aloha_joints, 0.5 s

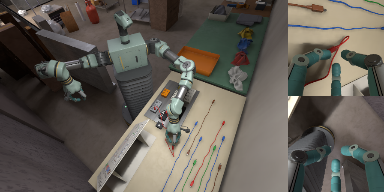R joints 132 67 -99 111 -120 144 -59, 365 -372 329, 0 1 -100, -65 -76 0, 23, tips 0 -20 147, 17 9 146, -17 9 146. L joints 94 22 -115 73 -117 46 33, 721 114 67, 55 -18 -82, 78 -26 58, 22, tips 0 19 146, 17 -9 146, -17 -9 146. Torso joints 340. Base. Camera 943 -56 947, -59 8 -80, 27 96 -10
[1.647, 0.389, -2.016, 1.268, -2.035, 0.808, 0.571, 0.16, 0.000, 0.019, 0.146, 0.017, -0.009, 0.146, -0.017, -0.009, 0.146, 2.305, 1.172, -1.732, 1.940, -2.102, 2.520, -1.035, 0.16, 0.000, -0.020, 0.147, 0.017, 0.009, 0.146, -0.017, 0.009, 0.146, 0.340, 0.000, 0.000, 0.000]

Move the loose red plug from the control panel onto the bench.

[1.706, 0.400, -2.006, 1.294, -1.995, 0.856, 0.529, 0.16, 0.000, 0.020, 0.147, 0.017, -0.009, 0.146, -0.017, -0.009, 0.146, 2.306, 1.172, -1.732, 1.941, -2.102, 2.520, -1.035, 0.16, 0.000, -0.020, 0.147, 0.017, 0.010, 0.147, -0.017, 0.010, 0.147, 0.340, 0.000, 0.000, 0.000]
